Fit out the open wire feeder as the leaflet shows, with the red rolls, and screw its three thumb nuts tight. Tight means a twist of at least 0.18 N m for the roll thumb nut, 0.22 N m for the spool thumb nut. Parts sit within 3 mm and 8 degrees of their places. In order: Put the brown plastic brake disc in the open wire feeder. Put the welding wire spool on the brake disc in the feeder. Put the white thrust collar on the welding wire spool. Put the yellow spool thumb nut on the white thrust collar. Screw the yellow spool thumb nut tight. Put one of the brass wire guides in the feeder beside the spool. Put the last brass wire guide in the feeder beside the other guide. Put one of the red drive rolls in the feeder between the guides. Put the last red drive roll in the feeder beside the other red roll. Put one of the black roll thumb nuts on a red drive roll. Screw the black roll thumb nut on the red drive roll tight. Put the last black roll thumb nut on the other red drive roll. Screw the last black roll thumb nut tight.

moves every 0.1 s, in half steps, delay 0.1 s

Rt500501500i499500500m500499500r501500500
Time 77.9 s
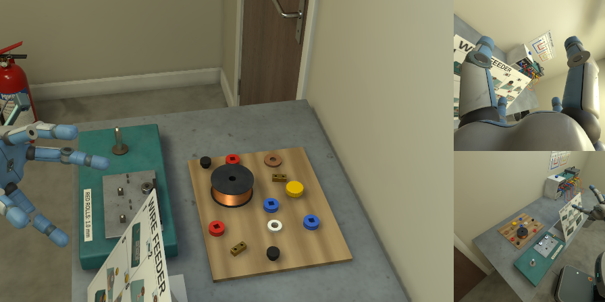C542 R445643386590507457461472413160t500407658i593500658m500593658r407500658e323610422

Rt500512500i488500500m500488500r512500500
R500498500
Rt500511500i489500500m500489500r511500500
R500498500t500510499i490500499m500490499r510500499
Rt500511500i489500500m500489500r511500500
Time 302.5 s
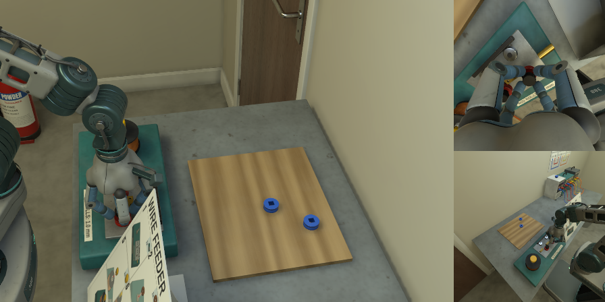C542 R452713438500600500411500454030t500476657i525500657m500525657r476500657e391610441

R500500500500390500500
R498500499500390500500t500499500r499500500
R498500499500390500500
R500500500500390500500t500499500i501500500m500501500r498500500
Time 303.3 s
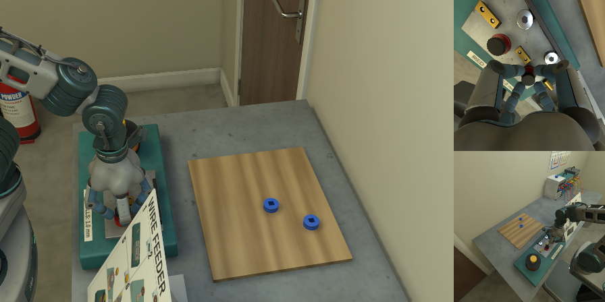C542 R451713438500600501548500412033t500474657i526500657m500526657r474500657e391610441

R502500499498390499500
R502500499498390499500
R499500502500392500500
R500500500499392502500
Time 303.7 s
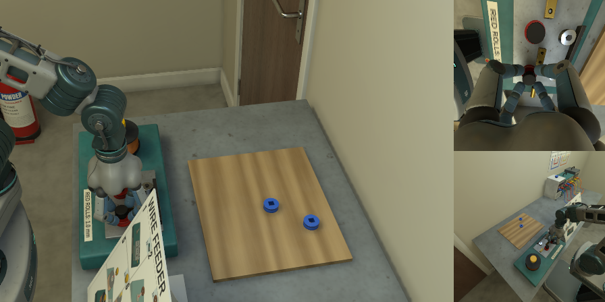C542 R452713438500600501596500473033t500474657i526500657m500526657r474500657e391609441

R501500498499390502500
R500500500500390500500
R500500500500390500500
R500500500500390500500
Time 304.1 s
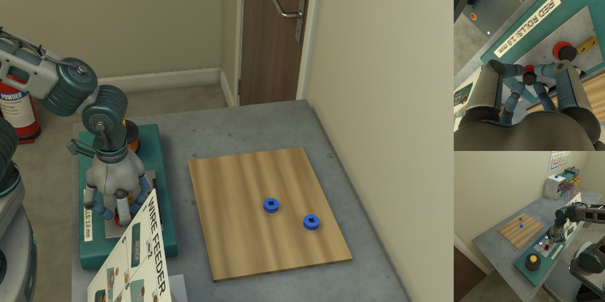C542 R452713438500600500587500550033t500474657i526500657m500526657r474500657e391609441

R500500500500392500500
R500500500500392500500
R500500500498390499500t500504500i495500500m500496500r504500500
R500500500498390499500
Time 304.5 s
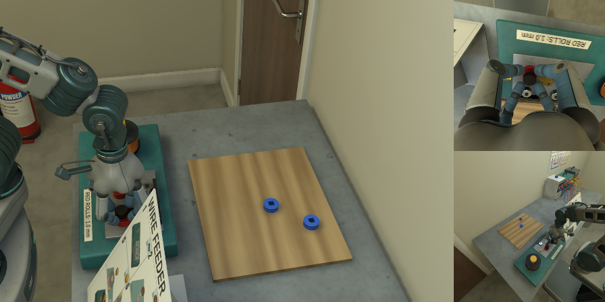C542 R452713438500600500525500597032t500474657i526500657m500525657r474500657e391609440

R500500500500398500500t500504500m500496500
R500498500500436500500t500504500i495500500m500496500r504500500
R501498498500482500500t500504500i495500500m500495500r504500500
R500500500500540500500t500504500i500500499m500501500
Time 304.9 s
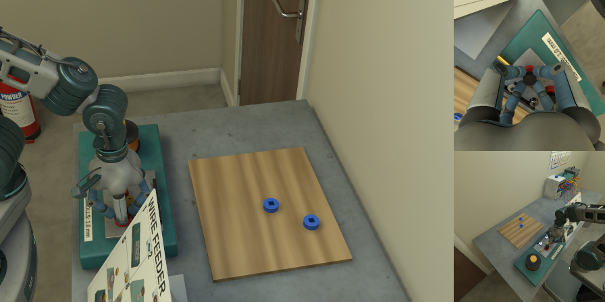C542 R452713438500600500478500598024t500479658i522500658m500522658r478500657e391609440

R500500500500586500500t500502499i496500498m500497498r502500499
R500500500500606500500t500505497i490500495m500490495r508500496
R500500500500610500500t500509495i483500492m500483492r514500493
R500500500500610500500t500511495i482500491m500482492r516500492
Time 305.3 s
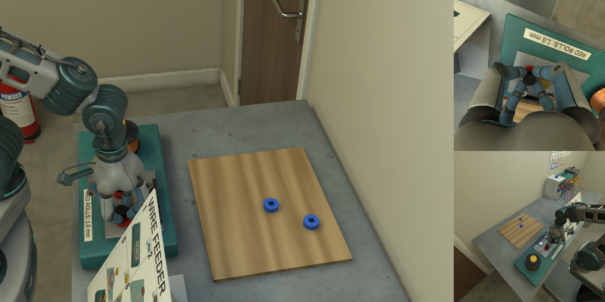C542 R452713438500600500545500589022t500480657i521500657m500521657r480500657e391609440

R501500498500610500500t500510495
R501500498500610500500i483500492m500484492
R500500500500610500500
R502500501500610500500
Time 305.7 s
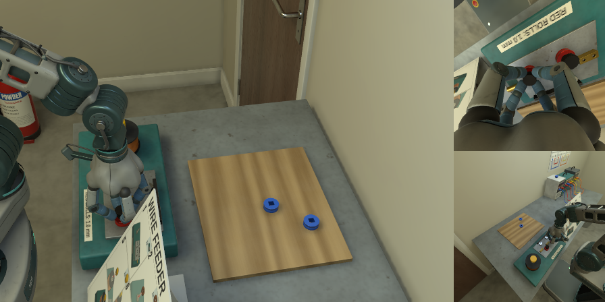C542 R451713438500600500595501530021t500480657i520500657m500520657r480500657e391609440

R502500499501610498500
R502500499501610498500
R502500499501610498500
R502500499502610501500
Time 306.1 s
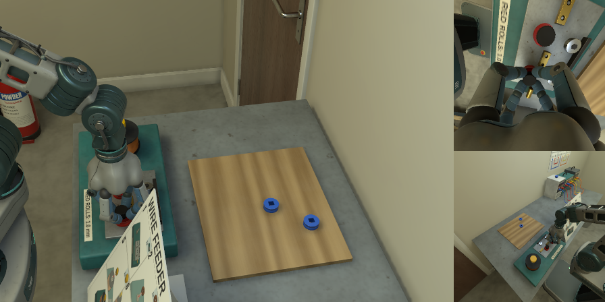C542 R451713438500600500588500453021t500480657i520500657m500520657r480500657e391609440

R502500499500610500500
R502500499500610500500
R502500499501612498500
R501500498501612498500
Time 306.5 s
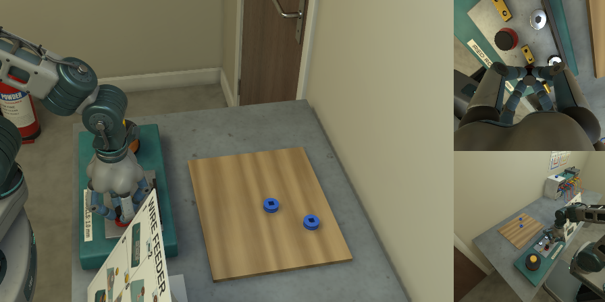C542 R451713438500600500527500404021t500480657i520500657m500520657r480500657e391609441

R501500498500610500500
R502500499500610500500
R502500499500610500500
R501500498500610500500
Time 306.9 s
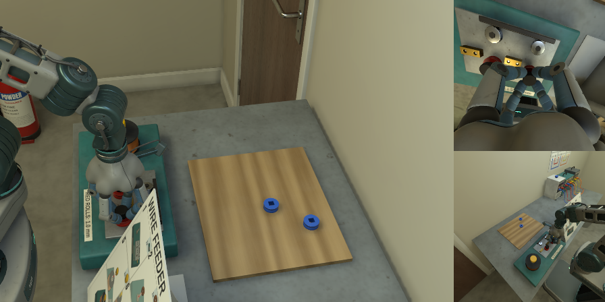C542 R452713438500600500450500413021t500480657i520500657m500520657r480500657e391609441

R501500498500610500500
R501500498500610500500
R501500498500604500500
R501500498500566500500
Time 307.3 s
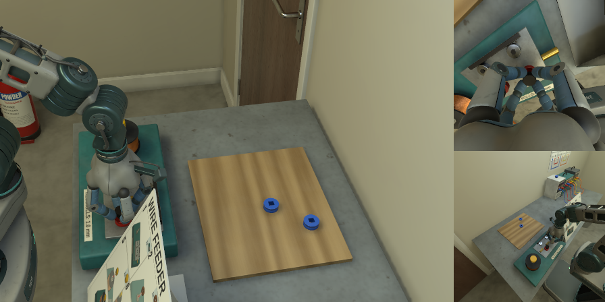C542 R452713438500600500404500474021t500480657i520500657m500520657r480500657e391609441

R501500498498526499500
hold
hold
R501500498500500500500t500507497i488500495m500488495r512500495
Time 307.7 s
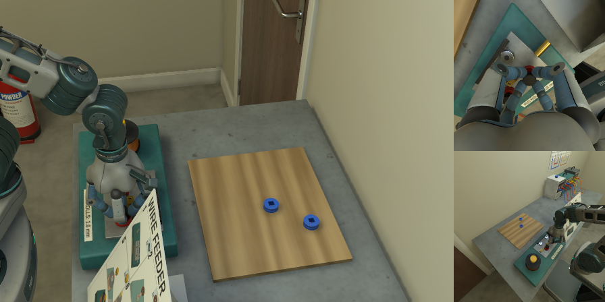C542 R452713438500600499401500485021t500480657i520500657m500520657r480500657e391609441

Rt500502499i496500498m500496498r504500498
R501500498500498500500t500499500i501500500m500501500r499500500
R501500498500486500500t500497500i503500500m500503500r497500500
R501500498500450500500t500496500i504500500m500504500r496500500
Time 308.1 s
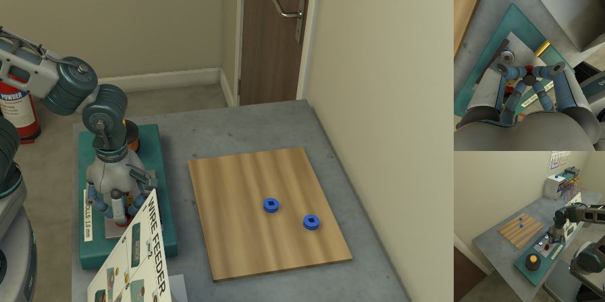C542 R452713438500600499402500482025t500478657i522500658m500522657r478500657e391609441

R501500498500412500500
R500500500500394500500
R500500500500390500500i502500500
R500500500500390500500t500499500m500501500r499500500
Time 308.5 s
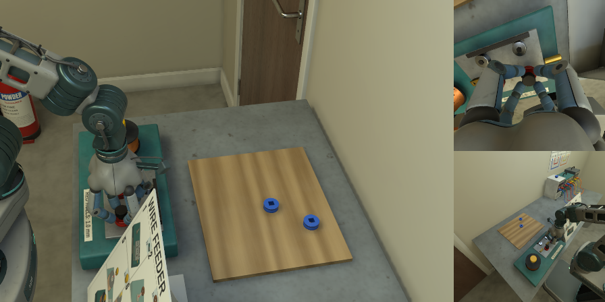C542 R452713438500600500436500423031t500475657i525500657m500525657r475500657e391609440

R500500500500390500500
R500500500500390500500t500499500r499500500
R500500500499390502500e500502506
R500500500499390502500
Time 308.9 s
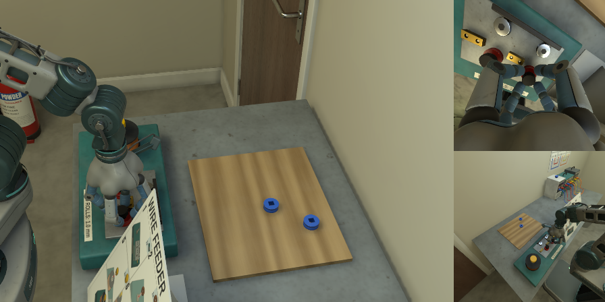C542 R452713438500600500510500401032t500474657i526500657m500526657r474500657e391610441

R496500499500390500500
R502500499500392500500
R502500499500392500500
R499500502500390500500r499500500
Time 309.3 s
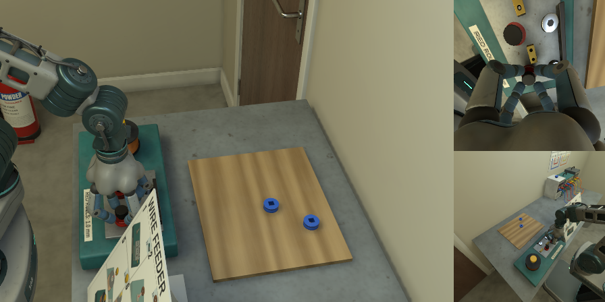C542 R452713438500600500578500438033t500474657i526500657m500526657r474500657e391610441

R500500500500390500500t500499500
R501500498500390500500
R500500500500390500500
R500500500500390500500
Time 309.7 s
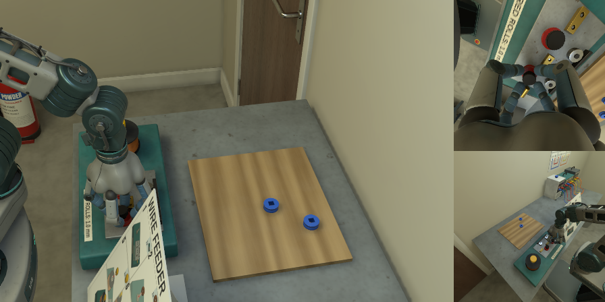C542 R452713438500600501599500513033t500473657i526500657m500526657r473500657e391610441

R500500500498390499500
R500500500498390499500
R500500500500392500500
R500500500499392502500
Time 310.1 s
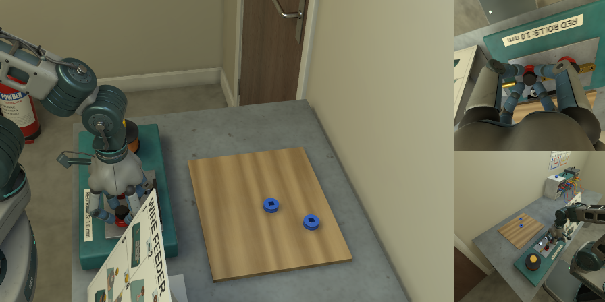C542 R452713438500600500560500580034t500473657i526500657m500526657r473500657e391610440

R500500500499390502500t500504500i495500500m500495500r504500500
R500500500500390500500e501498504
R500500500500398500500i495500500
R498500499498436499500t500504500i499500500m500495500r504500500
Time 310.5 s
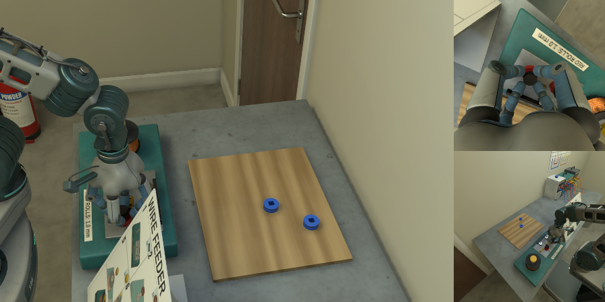C542 R452713438499600500487500599026t500477657i522500658m500522658r477500657e391610441

R501500498498482499500t500504501i501500500m500501500r504500501
R501500498501538498500m500501500r504500501
R500500500501582498500t500499500r502500500
R500500500500604500500t500506496i488500495m500487494r509500495
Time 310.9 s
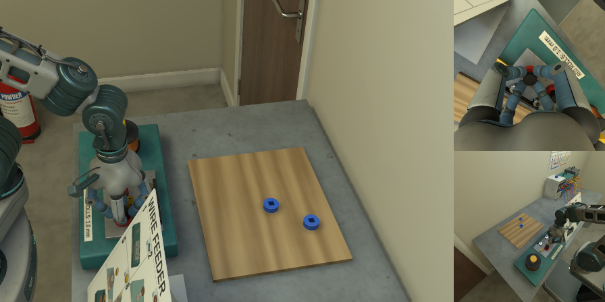C542 R452713438500600500505500600025t500479658i523500658m500523658r479500658e391610441

R500500500499608502500t500512493i478500490m500477489r519500489
R500500500502606501500t500518490i471500484m500471484r526500484
R500498500500606500500i473500485m500473485
R500498500500606500500
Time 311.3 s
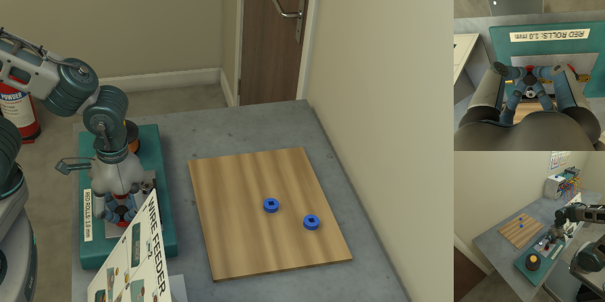C542 R452714438499600500580501560021t500480656i521500657m500520657r481500657e391610441

R500498500500608500500r524500486
R500498500501608498500m500474486
R502498501501606498500
R502498501500606500500
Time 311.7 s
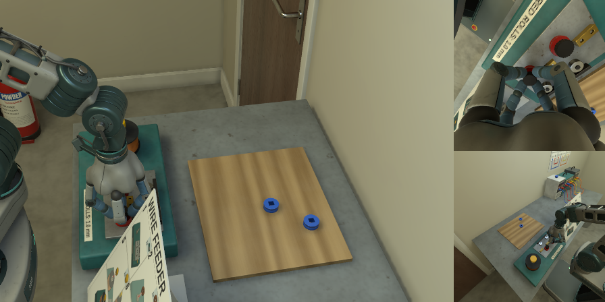C542 R451714438500600500600500497021t500480656i521500657m500520657r481500657e391610441

R502498501500606500500
R502498501500606500500
R502498501501606498500
R502498501500608500500
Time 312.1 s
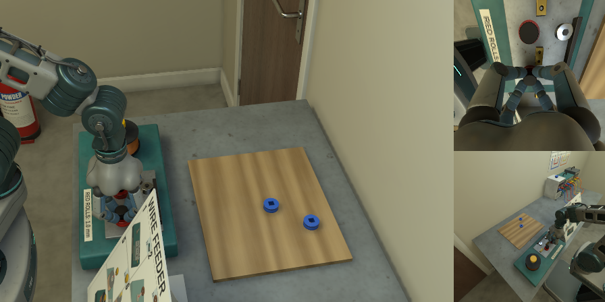C542 R451714438500600500570500428021t500480656i521500657m500520657r481500657e391610441

R502498499500608500500
R504498499500606500500
R502498499501604498500
R502498499501586498500
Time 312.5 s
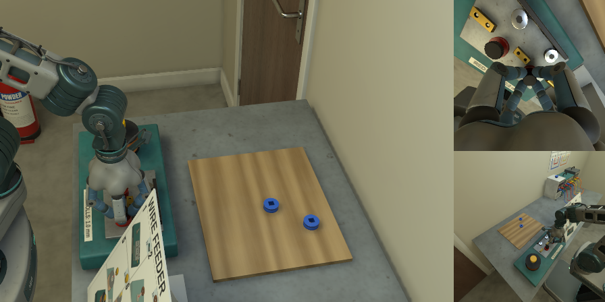C542 R451714438500600500501500400020t500480656i521500657m500520657r481500657e391610441

R502498499500566500500
R502498499500546500500t500516492i474499485r524499485
R502498499500534500500i474499485r524499485
R503498497501526498500i474498485r524499485
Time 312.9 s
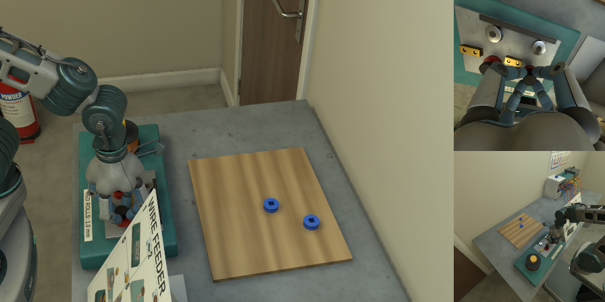C542 R451714438500600500465500406020t500481656i521500657m500520657r481500657e391610441

R503498497501520498500i474498485r524499485
R503498497500512500500i474498485r524499485
Ri474498485r525498485
Ri474498485r525498485
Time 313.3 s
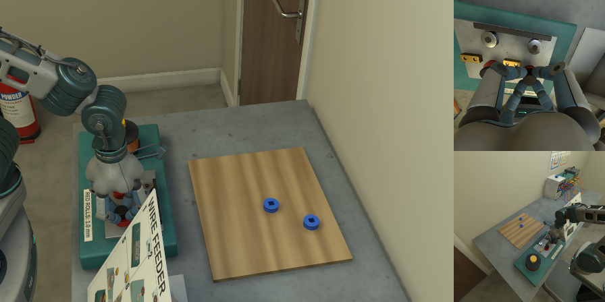C542 R451714438500600500458500409020t500480656i520500657m500520657r481500657e391610441

Ri475498485r525498485
Ri474498485r525498485
Rt500508496i487499493m500486493r513499493
R502498499501500498500t500501500i500500501m500501500r501500500
Rt500498500i502500500m500502500r498500500
